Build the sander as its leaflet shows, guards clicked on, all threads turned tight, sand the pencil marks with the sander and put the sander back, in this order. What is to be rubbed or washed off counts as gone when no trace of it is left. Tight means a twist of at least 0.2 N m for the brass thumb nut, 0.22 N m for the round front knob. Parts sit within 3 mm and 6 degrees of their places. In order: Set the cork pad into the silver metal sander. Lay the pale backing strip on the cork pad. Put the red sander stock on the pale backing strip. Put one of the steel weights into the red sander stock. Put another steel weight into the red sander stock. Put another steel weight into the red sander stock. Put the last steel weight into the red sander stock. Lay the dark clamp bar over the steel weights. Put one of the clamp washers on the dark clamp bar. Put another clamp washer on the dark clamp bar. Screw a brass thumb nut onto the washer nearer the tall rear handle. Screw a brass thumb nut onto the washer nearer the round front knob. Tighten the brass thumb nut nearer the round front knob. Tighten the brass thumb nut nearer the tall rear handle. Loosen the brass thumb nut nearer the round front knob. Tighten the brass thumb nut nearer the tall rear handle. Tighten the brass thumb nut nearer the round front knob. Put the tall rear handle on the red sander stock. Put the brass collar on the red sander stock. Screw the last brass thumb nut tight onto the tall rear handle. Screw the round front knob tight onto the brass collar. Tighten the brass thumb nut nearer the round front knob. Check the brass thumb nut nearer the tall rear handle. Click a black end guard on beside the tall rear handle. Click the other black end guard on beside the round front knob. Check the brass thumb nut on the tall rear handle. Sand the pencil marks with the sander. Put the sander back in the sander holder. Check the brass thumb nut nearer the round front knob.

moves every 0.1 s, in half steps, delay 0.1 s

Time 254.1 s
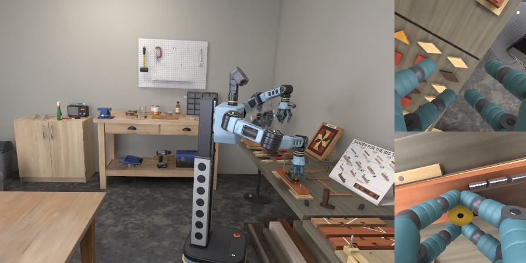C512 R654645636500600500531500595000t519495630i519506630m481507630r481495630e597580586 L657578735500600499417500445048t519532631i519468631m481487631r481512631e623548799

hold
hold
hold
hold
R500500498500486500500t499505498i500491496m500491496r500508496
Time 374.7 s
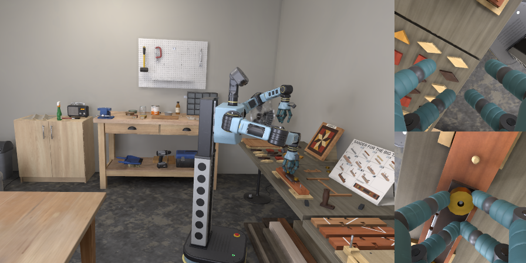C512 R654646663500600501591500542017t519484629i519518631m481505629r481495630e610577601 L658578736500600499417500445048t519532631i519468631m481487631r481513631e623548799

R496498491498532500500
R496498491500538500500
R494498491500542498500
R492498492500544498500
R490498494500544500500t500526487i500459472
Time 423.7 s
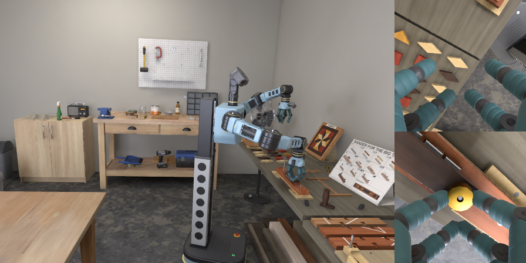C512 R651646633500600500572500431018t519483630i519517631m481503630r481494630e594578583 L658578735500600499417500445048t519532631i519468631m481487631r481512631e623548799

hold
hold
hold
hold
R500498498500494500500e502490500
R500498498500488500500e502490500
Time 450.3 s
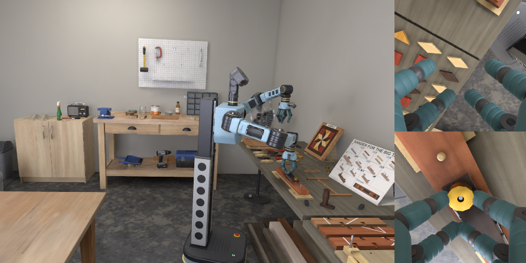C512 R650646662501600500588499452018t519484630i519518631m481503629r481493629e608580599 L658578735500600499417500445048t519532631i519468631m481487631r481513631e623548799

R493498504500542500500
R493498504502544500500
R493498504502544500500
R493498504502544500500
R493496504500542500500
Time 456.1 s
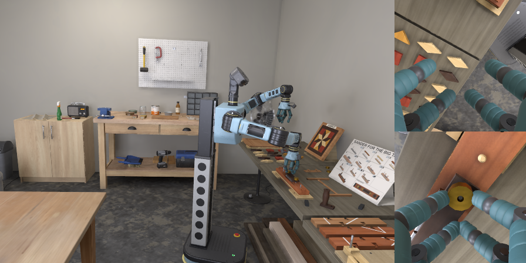C512 R655646662500600500579500561018t519483630i519518630m481504630r481495630e610578602 L658578735500600499417500445048t519532631i519468631m481487631r481512631e623548799

R496498499500514500500
R496498499500520500500
R495498497500524500500
R493498498500528500500
R493498498500532500500
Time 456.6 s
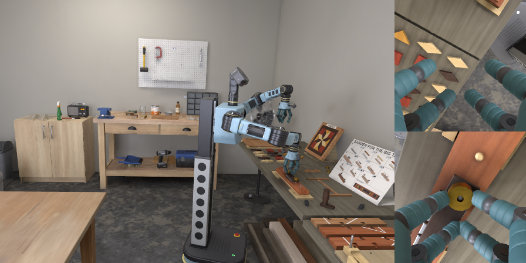C512 R655646662500600500586500551018t519483630i519517630m481504630r481495630e610578601 L658578735500600499417500445048t519532631i519468631m481487631r481513631e623548799

R493498498500538500500
R493498498500540500500
R491498498500542500500
R491498498500544500500
R491498498500544500500
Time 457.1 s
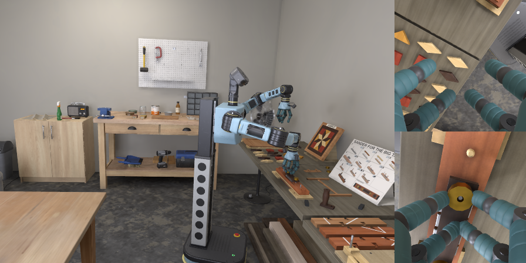C512 R654646661500600500596500526018t519483630i519517630m481504630r481495630e609578600 L658578735500600499417500445048t519532631i519468631m481487631r481513631e623548799

R491498498502544500500e500498498
R491498498502544500500
R491498498500544500500
R492498500500544500500
R492498500500544500500
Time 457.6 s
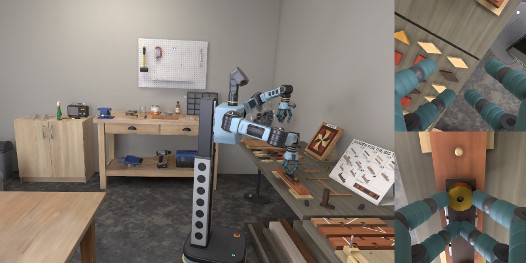C512 R652646661501600500600499497018t518483630i519517630m481504630r481495630e609578599 L658578735500600499417500445048t519532631i519468631m481487631r481512631e623548799

R492498500500544500500
R492498500500544500500i500461474
R492498500500544500500
R492498502500542500500
R492498502502534500500
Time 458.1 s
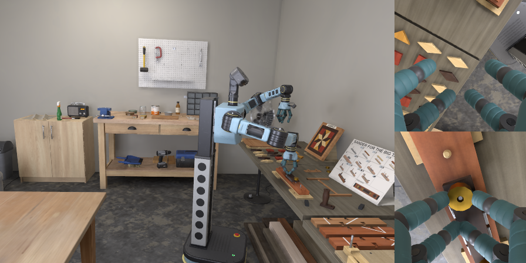C512 R651646662501600500595499468018t518483630i519517630m481504630r481495630e608579599 L658578735500600499417500445048t519532631i519468631m481487631r481513631e623548799

R494498501502526500500
R494498501502520500500
R496498501500516500500
R496498501500516500500
R496496501500516500500
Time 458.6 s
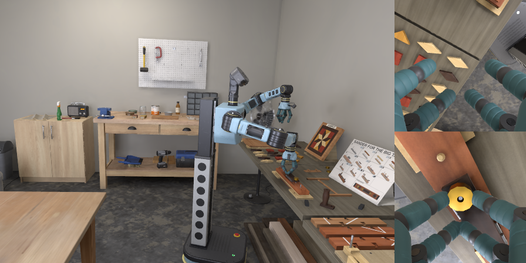C512 R650646662501600500589499455018t518483630i519517630m481504630r481495630e608579599 L658578735500600499417500445048t519532631i519468631m481487631r481513631e623548799

R496496499500516500500
R496498499500516500500
R496498501500516500500
R496498501500516500500
R496498501500516500500
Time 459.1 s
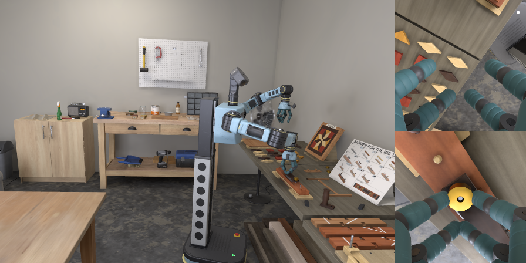C512 R650646662501600500585499447018t518483630i519518630m481504630r481495630e608580599 L658578735500600499417500445048t519532631i519468631m481487631r481512631e623548799

R496498501502516500500i499460473
R496498501502516500500
R496498501502516500500t501526486i499460473
R496498501500516500500i499460473
R496496501500516500500i499460473
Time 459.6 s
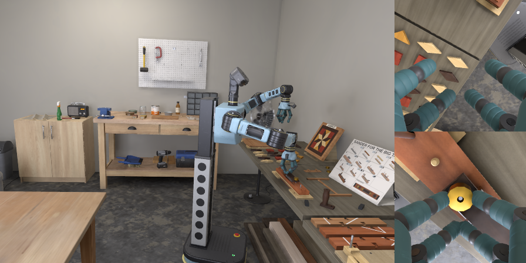C512 R649646662501600500579500439018t518483630i519517630m481504630r481495630e608580599 L658578735500600499417500445048t519532631i519468631m481487631r481513631e623548799

R496496501500516500500i499460473
R496498501500518500500i499460473
R494498501500524500500i498460473
R495498503500534500500i498460473
R493498504500540500500i498460473
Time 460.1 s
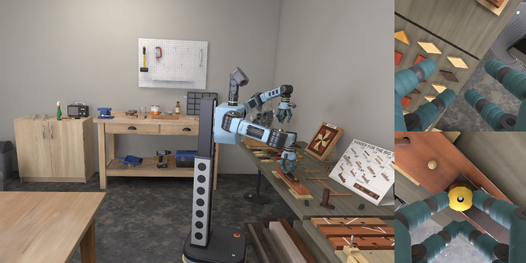C512 R649646663501600500570499429018t518483630i519517630m481504630r481495630e608580599 L658578735500600499417500445048t519532631i519468631m481487631r481513631e623548799

R493498504502542500500i498460473
R495498503502530500500t501526487i498460473
Ri498460473
R496496501500508500500i498460473
Ri498460473
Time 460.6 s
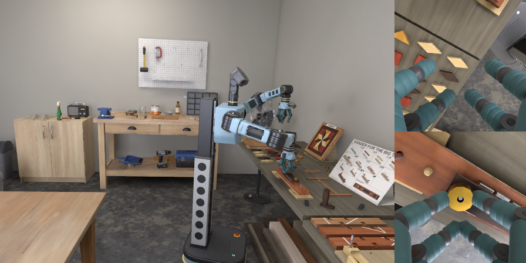C512 R648646663501600500556500417018t518483630i519518630m481504630r481495630e608581599 L658578735500600499417500445048t519532631i519468631m481487631r481513631e623548799

Ri498460473
Ri498460473
Rt501514495i499477490m500480488r500520488
Rt500499500i500499500m500499500r500499500
R498498499t500498500i500502500m500502500r500498500
Rt500496500i500504500m500504500r500496500
Rt500491500i500509500m500515500r500486500
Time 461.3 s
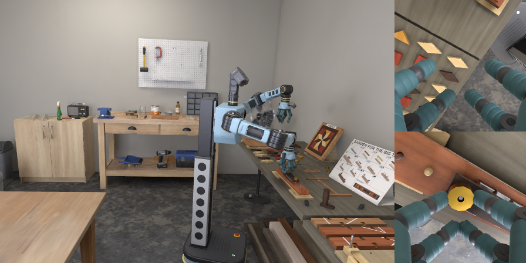C512 R648646664501600500556500417023t518481630i519520631m481506631r481492631e608581599 L658578735500600499417500445048t519532631i519468631m481487631r481512631e623548799

Rt501489500i500510499m500517500r500484500
Rt501495501i500506500m500515501
Rt501501500i500499500m500509500r500492500
Rm500505500
Rt500502500
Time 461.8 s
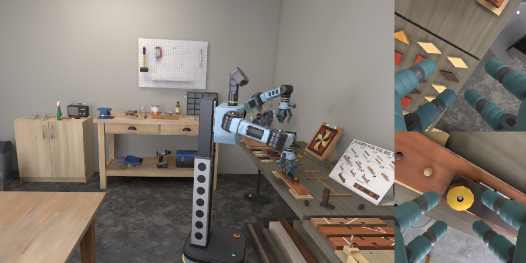C512 R648646663501600500555500417038t519474631i519528631m481523631r481476631e608581599 L658578735500600499417500445048t519532631i519468631m481487631r481513631e623548799

hold
hold
R498478499
R498458499
R498446492500492500500
R501450485500480500500
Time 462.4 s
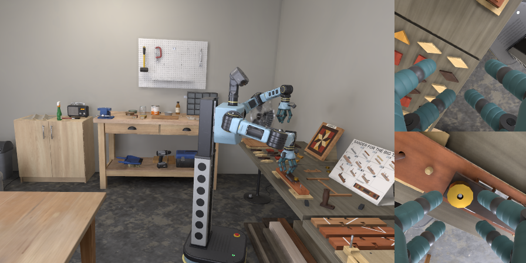C512 R648642663501600500555500417034t519475631i519525631m481525631r481475631e608579598 L658578735500600499417500445048t519532631i519468631m481487631r481512631e623548799

R505466470500462500500
R510480456500446500500
R511492446500434500500
R512496439500426500500
R513498437500422500500
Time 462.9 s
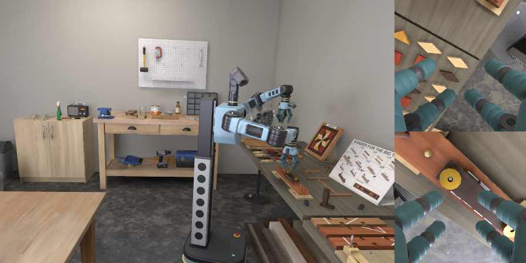C512 R650637657501600500578500437034t519475631i519525631m481525631r481475631e605576594 L658578735500600499417500445048t519532631i519468631m481487631r481513631e623548799

R513498437498422500500
R513500437498422500500
R513500437500422500500
R513500437500422500500
R513500437500422500500
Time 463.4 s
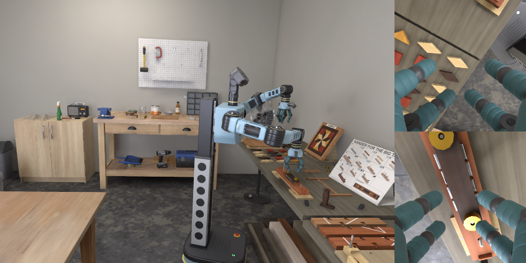C512 R653637644500600500599500486034t519475631i519525631m481525631r481475631e600575588 L658578735500600499417500445048t519532631i519468631m481487631r481513631e623548799

R512498441498424500500
R511498446498430500500
R509498454498444500500
R506500468500460500500
R502500481500476500500
